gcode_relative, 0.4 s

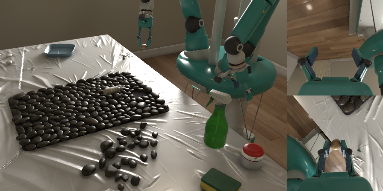R 439 -97 863, 23 32 -92, 80 -61 -2, 33. L 227 391 772, -33 9 -94, -26 -97 0, 96. Camera 1142 1196 1404, -42 -76 -49, -88 47 2

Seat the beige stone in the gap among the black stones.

T1 G91 G1 X49.4 Y83.6 Z-4.2 A1.7 B-2.3 C-1.3 S31.2
